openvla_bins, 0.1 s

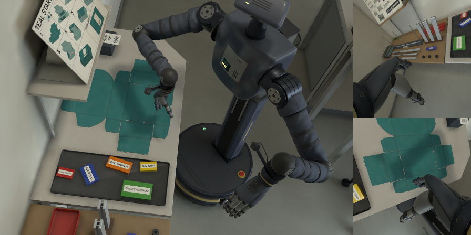R -55 -28 1646, 23 85 48, -53 -31 79, 96, tips 15 -12 123, 21 106 124, 4 106 125, -13 107 122, -28 104 102. L 220 285 1262, -10 54 83, 82 -43 38, 96, tips 15 12 123, 21 -106 124, 4 -106 125, -13 -107 122, -28 -104 102. Base. Camera 1531, 10 -54 -83

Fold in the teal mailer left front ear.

128 128 128 128 128 128 255 128 128 128 128 128 128 128 128 128 128 128 128 128 128 128 128 128 128 128 128 128 255 128 128 128 128 128 128 128 128 128 128 128 128 128 128 128 128 128 116
